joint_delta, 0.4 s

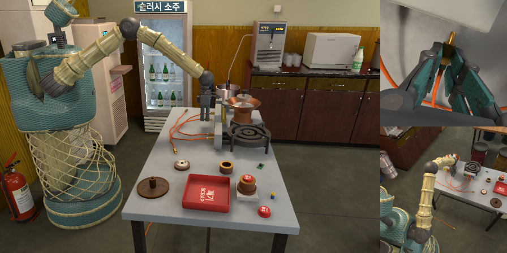R joints 127 -5 -14 75 17 -55 -5, 906 -279 859, 0 0 -100, -16 -99 0, 15. Torso joints 508. Camera 749 -1649 1448, 5 90 -43, 100 -5 0

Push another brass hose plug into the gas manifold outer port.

R486503498469497485505485
